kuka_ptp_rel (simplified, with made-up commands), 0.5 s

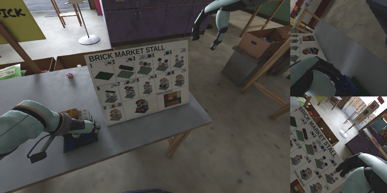R joints 89 68 -27 107 125 -120 73, 520 -197 1122, 0 0 -100, 91 42 0, 52, tips 13 7 104, 18 71 105, 3 71 105. L joints 32 58 -18 138 99 -101 18, 389 188 834, 10 19 -98, -30 94 15, 26, tips 13 -19 104, 18 -57 105, 3 -58 105. Torso joints 163. Base. Camera 200 -6 1272, 64 -6 -77, -7 -100 2

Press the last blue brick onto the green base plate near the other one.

R: PTP_REL {A1 0.05, A2 -0.02, A3 -0.04, A4 0.01, A5 0.00, A6 -0.02, A7 0.05}
R: GRIP(51.9)
L: PTP_REL {A1 -3.31, A2 -0.96, A3 0.56, A4 -0.54, A5 -2.78, A6 1.67, A7 -3.85}
L: GRIP(11.3)
